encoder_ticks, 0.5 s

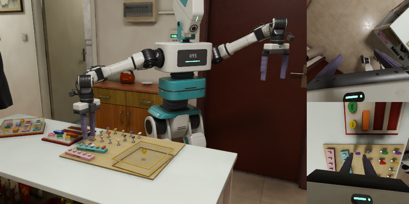R joints -48 65 55 91 74 -94 130, 249 -645 55, 1 0 -100, -51 86 0, 38. L joints 124 34 -111 75 -63 97 -143, 521 235 313, 0 0 -100, 0 -100 0, 128. Torso joints 359. Base. Camera 1497 -923 538, -87 43 -25, 44 90 0
1503,2782,2676,3088,2887,979,3530,38,3462,2439,785,2906,1329,3149,425,128,359,0,0,2048

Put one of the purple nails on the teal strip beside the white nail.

1503,2790,2653,3075,2891,996,3461,38,3462,2439,786,2906,1329,3149,426,128,359,0,0,2048
